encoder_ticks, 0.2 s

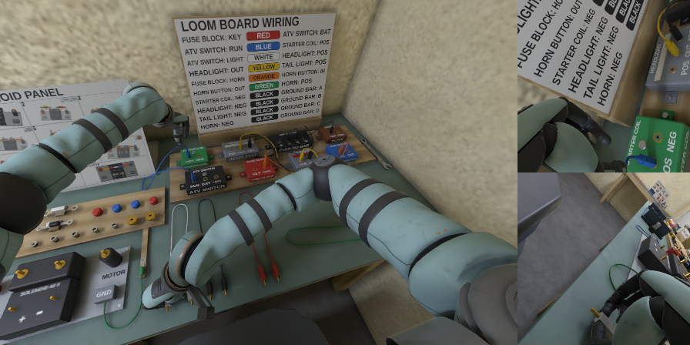R joints 73 18 -88 111 63 -57 42, 260 132 3, 0 0 -100, 1 100 0, 1, tips 14 28 90, 16 48 91, 6 37 53. L joints 82 26 -61 53 80 -65 31, 681 56 122, 6 9 -99, -87 50 -1, 13, tips 13 -22 104, 13 -57 105, 6 -37 63. Torso joints 278. Base. Head -16 43. Camera 120 -22 545, 64 -20 -74, -27 -96 3
2877,2256,1042,3308,2764,1405,2526,1,14,28,90,16,48,91,6,37,53,2976,2345,1353,2653,2958,1304,2398,13,13,-22,104,13,-57,105,6,-37,63,278,0,0,2048,1866,2538

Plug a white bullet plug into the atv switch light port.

2888,2259,1048,3318,2776,1398,2533,0,15,36,86,16,43,88,5,37,53,2976,2346,1353,2653,2958,1304,2398,12,13,-21,104,13,-57,105,5,-37,63,278,0,0,2048,1864,2538
